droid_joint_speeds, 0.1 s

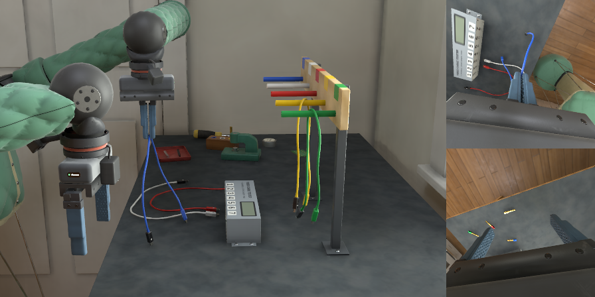R joints 143 84 -126 113 -79 103 -152, 592 -583 174, 0 0 -100, 0 100 0, 110. L joints 115 10 -91 100 -65 88 11, 605 -210 229, 0 -1 -100, -98 -20 0, 3. Torso joints 456. Camera 856 -1351 528, -8 96 -28, 100 8 -1

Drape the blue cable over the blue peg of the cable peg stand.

[0.00, 0.00, 0.00, 0.00, 0.00, 0.00, 0.00, 0.00, 0.10, 0.13, 0.10, -0.21, 0.09, 0.31, -0.39, 1.00, 0.000]
